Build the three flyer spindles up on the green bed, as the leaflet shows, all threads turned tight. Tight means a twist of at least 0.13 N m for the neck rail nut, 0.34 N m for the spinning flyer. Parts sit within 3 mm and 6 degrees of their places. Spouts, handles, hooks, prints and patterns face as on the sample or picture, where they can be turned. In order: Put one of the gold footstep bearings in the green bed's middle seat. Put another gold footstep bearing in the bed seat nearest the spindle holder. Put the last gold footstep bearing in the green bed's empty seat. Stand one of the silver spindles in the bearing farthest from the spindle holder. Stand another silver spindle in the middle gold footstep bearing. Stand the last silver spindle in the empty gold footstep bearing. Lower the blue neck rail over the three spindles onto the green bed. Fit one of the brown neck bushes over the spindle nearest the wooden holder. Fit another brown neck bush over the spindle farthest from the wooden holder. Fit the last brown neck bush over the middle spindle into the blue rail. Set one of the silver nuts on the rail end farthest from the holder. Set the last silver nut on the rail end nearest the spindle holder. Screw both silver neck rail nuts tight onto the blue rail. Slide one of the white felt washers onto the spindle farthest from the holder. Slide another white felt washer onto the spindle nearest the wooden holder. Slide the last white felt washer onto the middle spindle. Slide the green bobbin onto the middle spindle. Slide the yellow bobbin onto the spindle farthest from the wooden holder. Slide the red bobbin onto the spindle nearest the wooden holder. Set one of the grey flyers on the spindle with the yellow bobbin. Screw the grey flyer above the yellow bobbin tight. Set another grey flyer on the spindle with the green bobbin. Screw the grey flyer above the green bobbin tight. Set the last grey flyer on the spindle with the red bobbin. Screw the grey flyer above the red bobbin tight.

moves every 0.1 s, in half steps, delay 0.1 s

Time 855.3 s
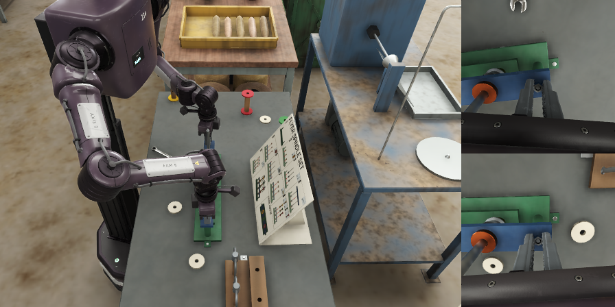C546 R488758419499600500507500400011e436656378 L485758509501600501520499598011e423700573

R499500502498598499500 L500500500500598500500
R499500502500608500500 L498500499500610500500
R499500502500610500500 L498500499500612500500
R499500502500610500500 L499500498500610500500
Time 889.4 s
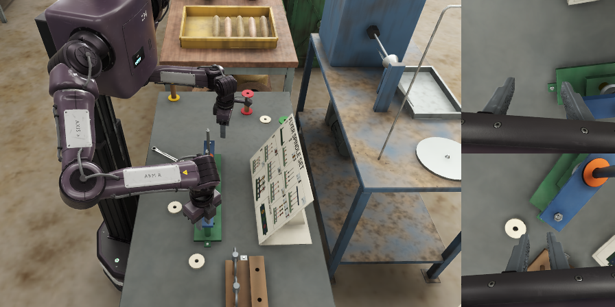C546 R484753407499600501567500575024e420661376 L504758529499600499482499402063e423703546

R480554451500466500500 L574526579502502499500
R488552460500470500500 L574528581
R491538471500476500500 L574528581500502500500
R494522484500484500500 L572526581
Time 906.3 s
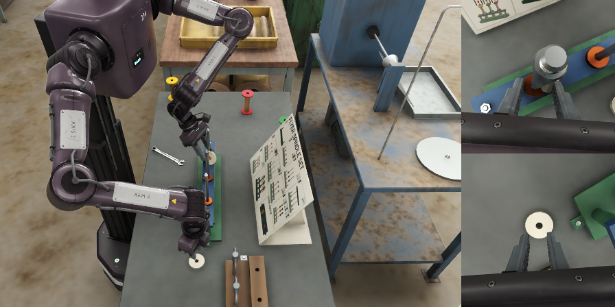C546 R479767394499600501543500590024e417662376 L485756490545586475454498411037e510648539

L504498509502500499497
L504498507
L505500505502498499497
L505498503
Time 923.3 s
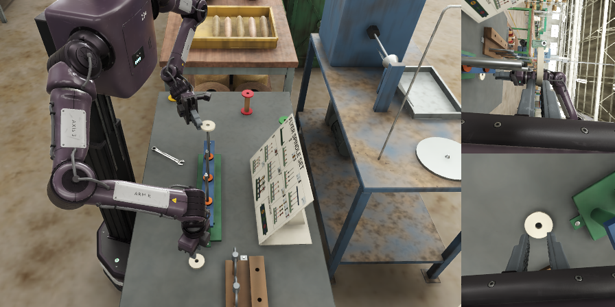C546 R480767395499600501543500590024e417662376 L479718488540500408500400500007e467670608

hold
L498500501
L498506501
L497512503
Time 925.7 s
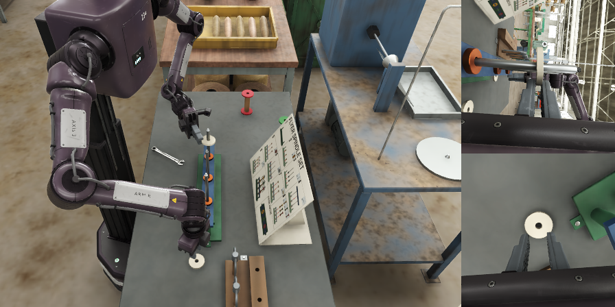C546 R480767395499600501543500590024e417662376 L479740489540499408500400500007e463682599

L497558503
L498546501
L498534501
L498522501
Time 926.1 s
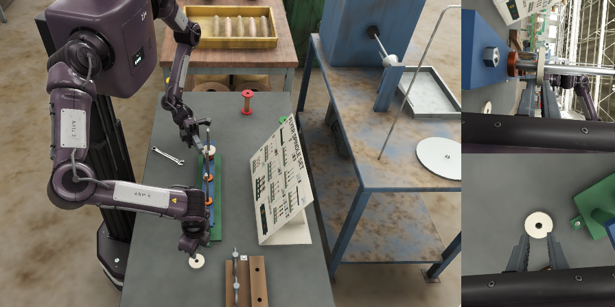C546 R480767395499600501543500590024e417662376 L479751489540500408500400500007e460688593

L499510502
hold
hold
L498500501500500500508
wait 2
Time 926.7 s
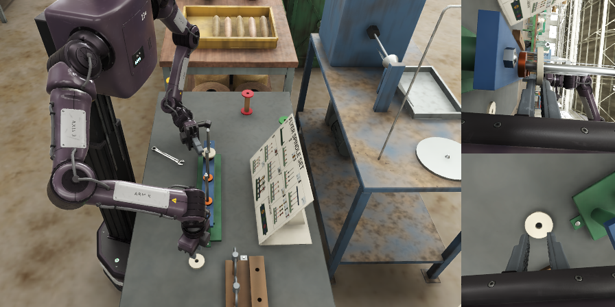C546 R480767395499600501543500590024e417662376 L479752489540500408500400500007e459689592

L499498502
hold
hold
R499500502500500500540 L498500501
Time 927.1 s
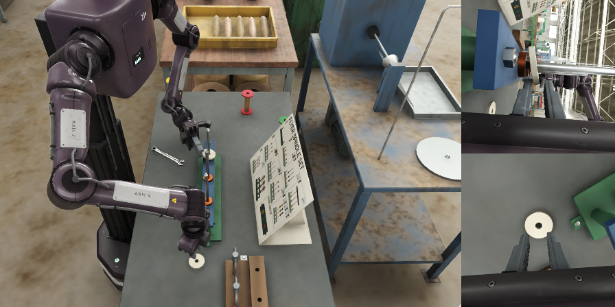C546 R480767395499600501543500590024e417662376 L479752489540500408500400500015e459689592

R499512502500500500540 L487500501
R499526502499500498540 L477498500
R498532501499500498540 L467498502
R498530501499500498539 L462498503502500501540
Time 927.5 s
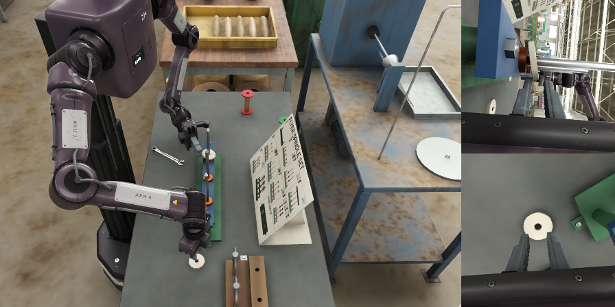C546 R480771395499600501543500590033e418664377 L476752489540500408500400500015e458689592

R498518501 L467490508506502502540
L480482520510502503540
L503472536517504505540
R499498502 L525462548526506505540
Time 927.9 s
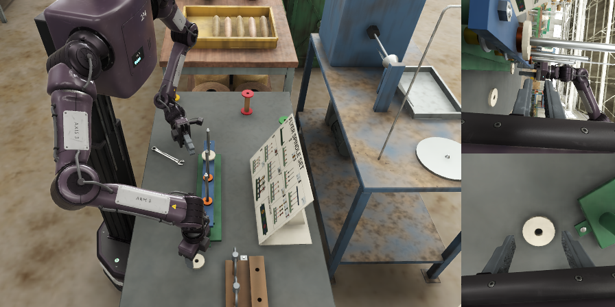C546 R480774395500600500543500590065e418665377 L470750491539506408502400494019e460683599

L539458556531506506540
L546460560535508509528
L551466559535508509500
L553472557535508507500
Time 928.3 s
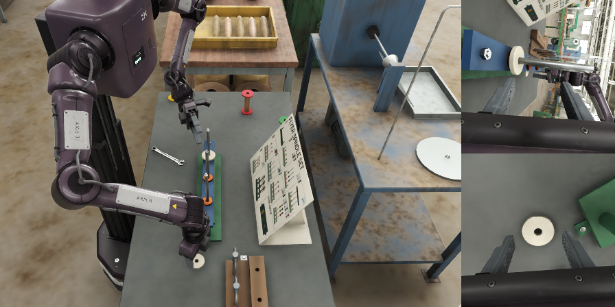C546 R480774395500600500543500590065e418665377 L480741504533531411506405469069e467659614

L560478555535508507500
L566486555535508509500
L571494552535508509500
L578500551535508507500
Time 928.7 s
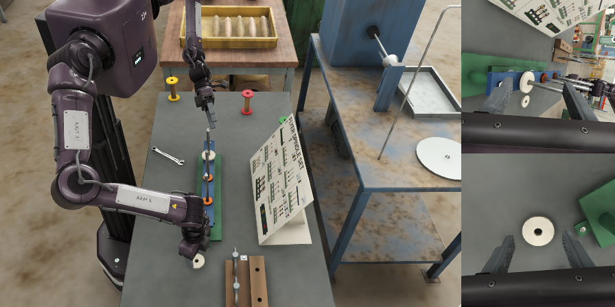C546 R480774395500600500543500590065e418665377 L494737515526556421509417445069e465641620

L582504550535506507500
L583508546537506510500
L584512543537508510500
L584516541535508509500
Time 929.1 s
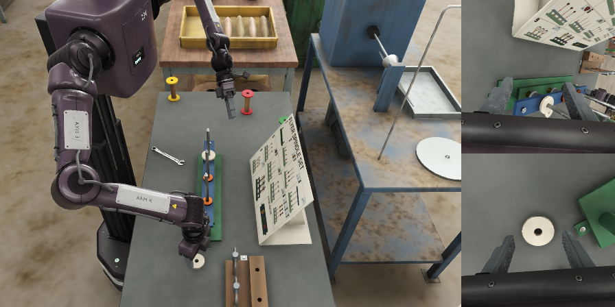C546 R480774395500600500543500590065e418665377 L513739526519576438510435424069e469640619

L585518537537508510500e563520465
L586518535537508508500
L587518533537506508500
L585520530537506510500
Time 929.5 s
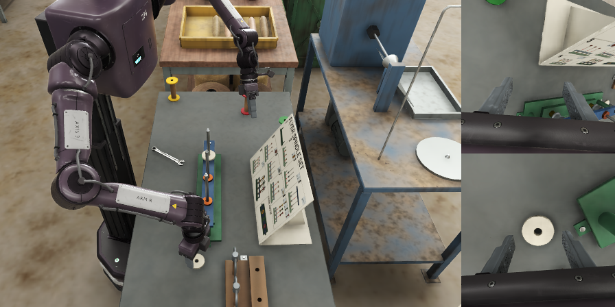C546 R480774395500600500543500590065e418665377 L530742533512589457508456411069e479643613

L588520529537508508500
L584520526535508507500
L576520524533506507500
L567518520530506506500
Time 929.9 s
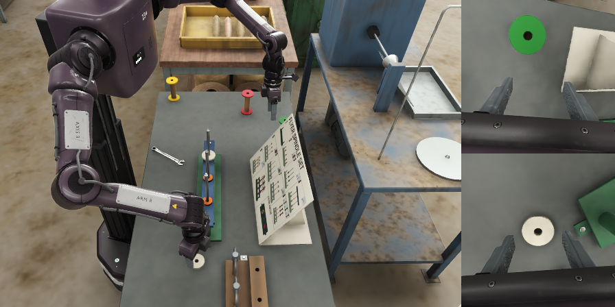C546 R480774395500600500543500590065e418665377 L552747539503599484505484401069e499648591

L550514515524506504500
L534508511516504502500
L516504508508502502500
R498498501 L503502503504500501500
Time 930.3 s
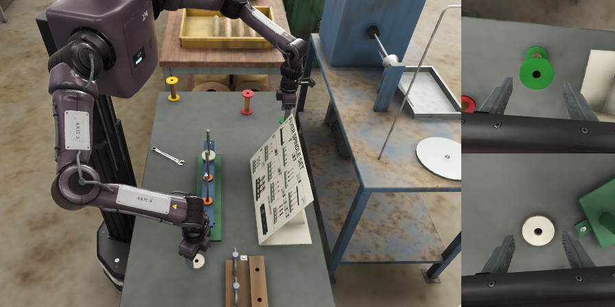C546 R480774395500600500543500590065e418665377 L563750542500600499502499400069e506649578

L498500501
hold
R499500502
R499510502 L498500501
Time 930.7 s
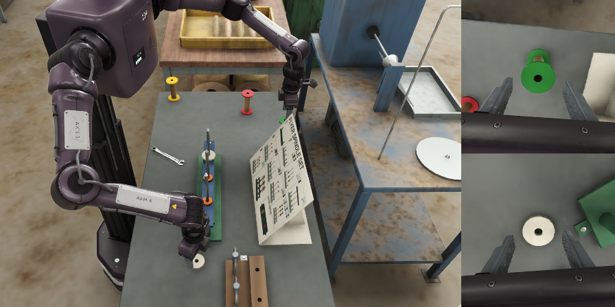C546 R480774395500600500543500590065e418665377 L563750542500600501502501400069e506649577

R499520502
R498528499
R498530499
R499524502
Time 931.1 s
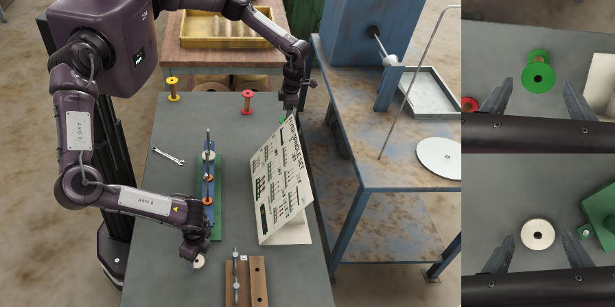C546 R480779395500600500543500590065e419668379 L563750542500600501502501400069e506649577

R498516501
R498508501
hold
R498504499499500502500
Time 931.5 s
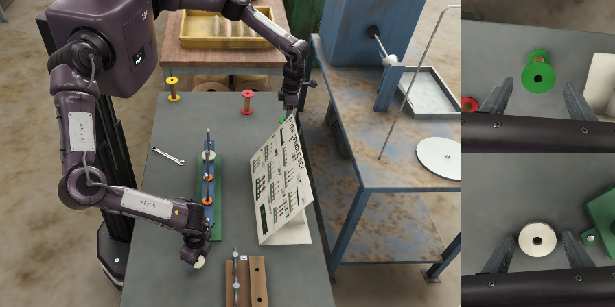C546 R480782395500600500543500590065e420669380 L563750542500600501502501400069e506649577

hold
hold
R498502499
R496500499498500499497
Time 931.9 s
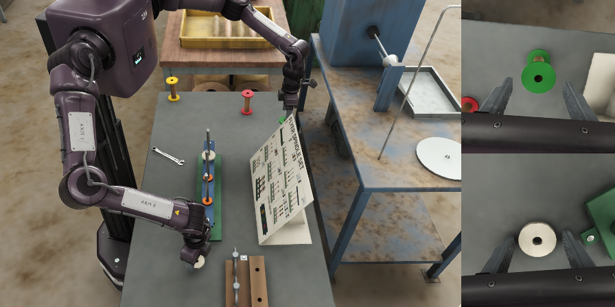C546 R480782395500600500543500590065e420669380 L563750542500600501502501400069e506649577

hold
hold
hold
R498500501500500500497
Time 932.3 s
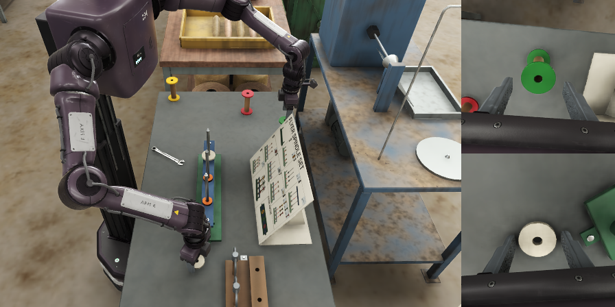C546 R480782395500600500543500590062e420669380 L563750542500600501502501400069e506649577

hold
R498500501500500500497
hold
R498500499499500502497
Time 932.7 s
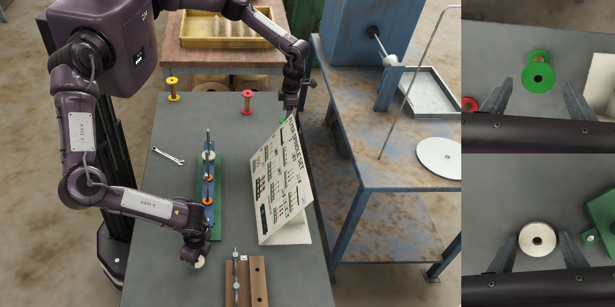C546 R480782395500600500543500590056e420669380 L563750542500600501502501400069e506649577

hold
R498500499500500500497
hold
R498500499498500499497
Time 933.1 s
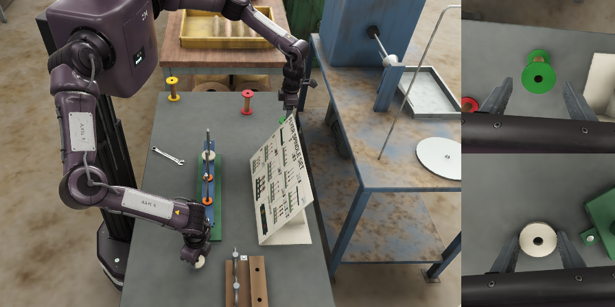C546 R480782395500600500543500591050e420669380 L563750542500600501502501400069e506649577

hold
hold
R498500499500500500496
R496500499500500500509
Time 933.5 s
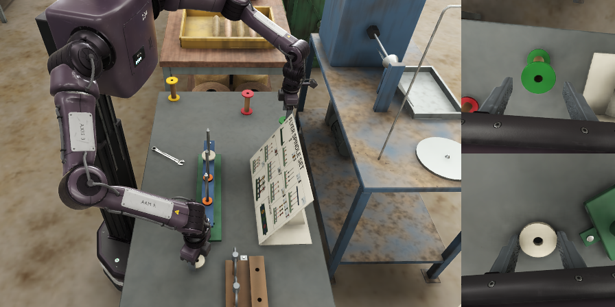C546 R480782395500600500543500591050e420669380 L563750542500600501502501400069e506649577

hold
hold
hold
hold
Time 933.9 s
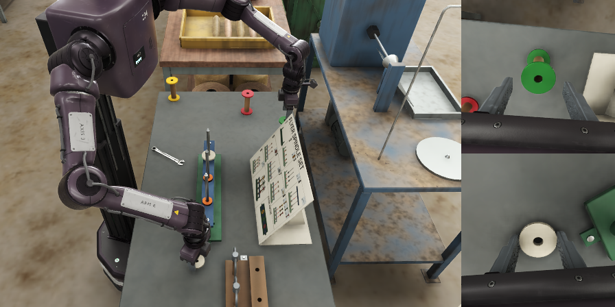C546 R480782395500600500543500590050e420669380 L563750542500600501502501400069e506649577

hold
hold
R498492499
R498484499
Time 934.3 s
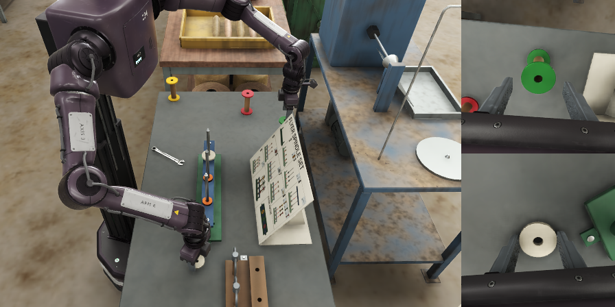C546 R480782395500600500542500591050e420669380 L563750542500600501502501400069e506649577

R501472502
R499464504500496500500
R498462506500488500500
R497466510500480500500
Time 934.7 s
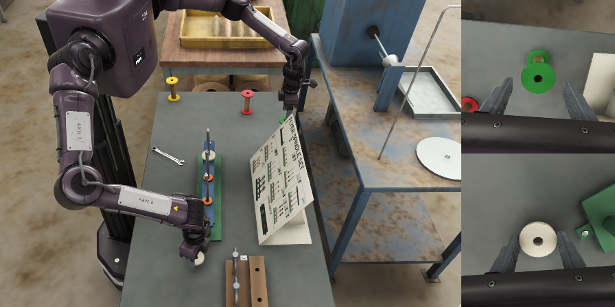C546 R480775395500600500539500592050e418666378 L563750542500600501502501400069e506649577

R495472511500474500500
R493476513500470500500
R494478515500466500500
R494476515500466500500
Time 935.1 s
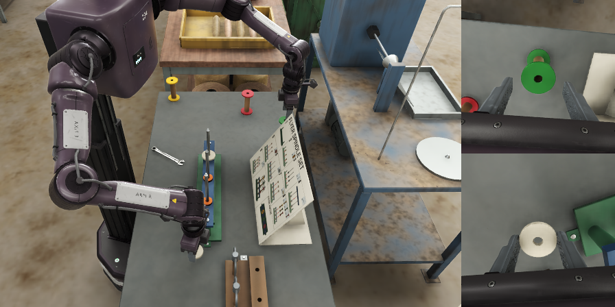C546 R479769398500600500517500599050e417663376 L563750542500600501502501400069e506649577

R494474515500464500500
R494474517500464500500
R494474517502462501500
R494472517502462501500
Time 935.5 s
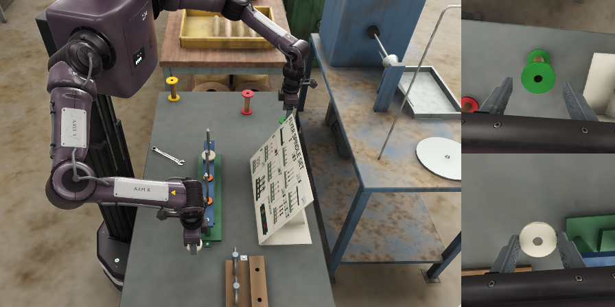C546 R478764401500600500489500599050e417660375 L563750542500600501502501400069e506649577

R494472517500462500500e508486494
R494474517500462500500
R494474515500462500500
R494474517500462500500
